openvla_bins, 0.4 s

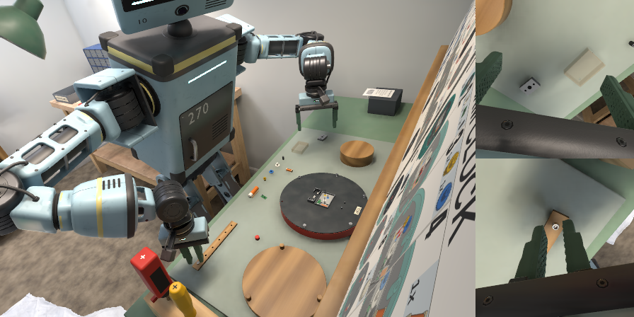R -112 259 730, 17 80 58, -98 19 3, 19. L 283 -118 1001, 18 81 56, -97 7 22, 110. Base. Camera 651, -18 -80 -57

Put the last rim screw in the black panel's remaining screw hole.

128 130 129 128 128 128 44 128 128 128 128 128 128 254 128 128 128
